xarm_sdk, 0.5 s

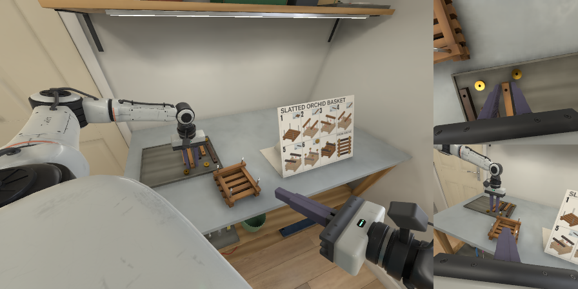R 395 75 181, 19 89 -42, 98 -21 0, 0. L 385 447 23, 0 0 -100, -87 50 0, 30. Base. Head 43 40. Camera 132 58 520, 56 52 -64, 68 -73 0
right.set_servo_cartesian([394.8, 74.9, 180.8, 179.5, -65.0, 78.2])
right.set_gripper_position(0)
left.set_servo_cartesian([384.8, 447.5, 23.0, -180.0, 0.1, -119.9])
left.set_gripper_position(199)
base.move(0.0, 0.0, 0.0)
head.move(43.0, 40.1)

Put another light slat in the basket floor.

right.set_servo_cartesian([394.7, 74.7, 181.0, 179.5, -65.0, 78.2])
left.set_servo_cartesian([384.5, 447.4, 23.0, -179.9, 0.2, -119.9])
left.set_gripper_position(0)
base.move(-0.2, 0.0, 0.0)
